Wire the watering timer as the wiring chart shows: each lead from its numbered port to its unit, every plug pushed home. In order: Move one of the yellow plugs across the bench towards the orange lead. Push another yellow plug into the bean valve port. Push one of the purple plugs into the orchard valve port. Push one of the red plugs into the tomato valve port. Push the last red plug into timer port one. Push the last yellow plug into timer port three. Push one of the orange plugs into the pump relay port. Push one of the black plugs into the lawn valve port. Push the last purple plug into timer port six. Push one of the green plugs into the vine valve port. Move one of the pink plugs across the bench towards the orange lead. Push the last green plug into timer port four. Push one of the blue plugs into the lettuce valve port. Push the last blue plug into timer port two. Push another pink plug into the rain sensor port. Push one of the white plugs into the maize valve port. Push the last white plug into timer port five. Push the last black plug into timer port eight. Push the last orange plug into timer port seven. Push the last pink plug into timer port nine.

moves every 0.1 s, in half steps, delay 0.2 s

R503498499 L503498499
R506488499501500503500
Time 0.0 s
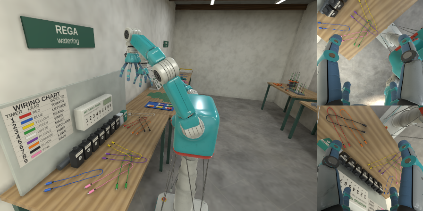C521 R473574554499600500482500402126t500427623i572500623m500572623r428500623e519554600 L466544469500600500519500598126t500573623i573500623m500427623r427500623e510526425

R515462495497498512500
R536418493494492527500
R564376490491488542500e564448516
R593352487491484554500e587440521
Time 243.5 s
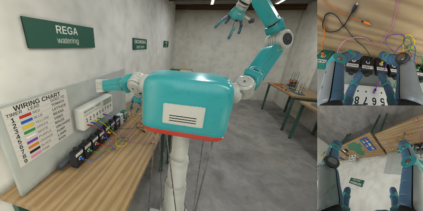C521 R600475506486577562401485496126t500427623i572500623m500572623r428500623e654489469 L454630555476597501565517426049t500531623i531500623m500469623r468500624e409570512

B527492512
B536493518
B544494521
B550495522
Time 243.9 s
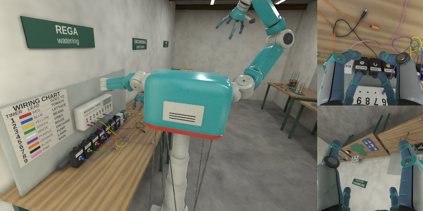C521 R604474514488577563401485499126t500427623i572500623m500572623r428500623e658489477 L460629568476597502563517424049t500531623i531500623m500469623r468500624e414570528

L498498499 B557496522
B562497522
R501498503 B566498522
B569499521
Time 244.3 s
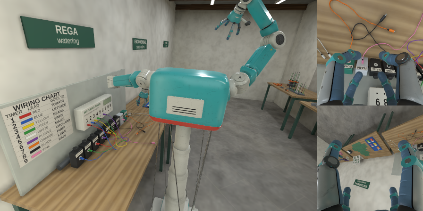C521 R610474538488577563401485499126t500427623i572500623m500572623r428500623e664489500 L466630591476597502563517424049t500531623i531500623m500469623r468500624e420570550

B570500519
R499496494 L499496497 B570501516
B569502514
B567503511
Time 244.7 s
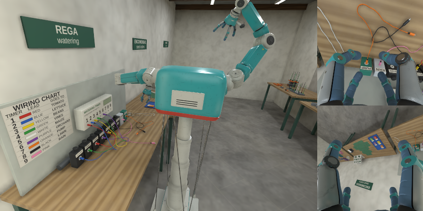C521 R618475573486577563401485497126t500427623i572500623m500572623r428500623e671489531 L473630622476597501564517425049t500531623i531500623m500469623r468500624e426570577

B563503508
B557503505
B551503503
B544503500
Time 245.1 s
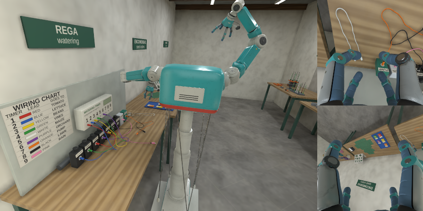C521 R622475597485577562401485495126t500427623i572500623m500572623r428500623e677489559 L476630644476597501566517426049t500531623i531500623m500469623r468500624e431570601

B536504498
B527504496
B518504492
hold
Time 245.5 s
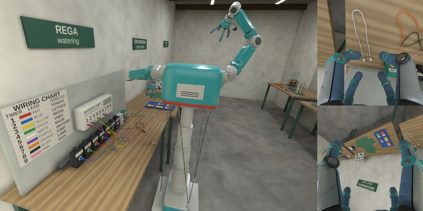C521 R625475614484577562401485494126t500427623i572500623m500572623r428500623e680489577 L479630659476597500567517428049t500531623i531500623m500469623r468500624e434570614

hold
hold
hold
hold
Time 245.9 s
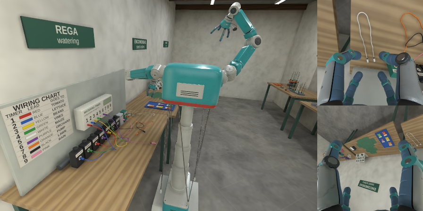C521 R626474613485577562401485495126t500427623i572500623m500572623r428500623e681489577 L480630660476597501566517427049t500531623i531500623m500469623r468500624e435570618

hold
hold
hold
hold
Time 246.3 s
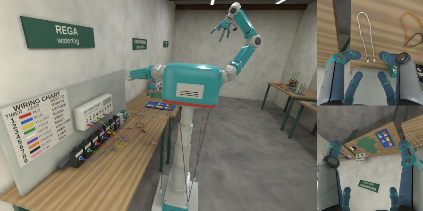C521 R626475614485577562401485495126t500427623i572500623m500572623r428500623e681489577 L480630661476597501566517426049t500531623i531500623m500469623r468500624e435570618

hold
L478500500t500497500i498500500m500502500r504500500 B500500500
R500498500 L453506498500498500500t500496499i496500499m500504499r506500498
L430524494500496500500t500489496i484500495m500516495r517500494
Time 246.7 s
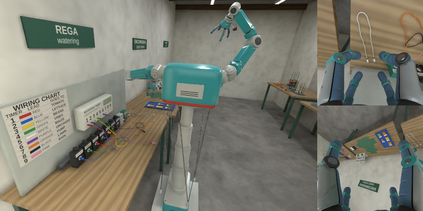C521 R626475614485577562401485495126t500427623i572500623m500572623r428500623e681489577 L477630661476597501566517427047t500530623i531500623m500470623r470500624e435569617

L416546493500494500500t500497499i496500499m500503499r504500499
L411572494500490500500t500491497i488500496m500512496r513500496
L412592495500490500500t500504502i505500503m500494503r493500503
L412602495502490501500m500495503
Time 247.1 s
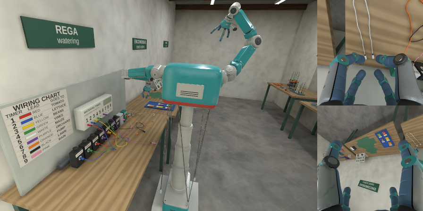C521 R626475613485577562401485495126t500427623i572500623m500572623r428500623e681489577 L460643660476597499570517430028t500522621i520500620m500480620r482500620e429566609

L413602493502490501500i507500503m500493503
L413596493500490500500
L413586493500492500500
L420568495502494501500
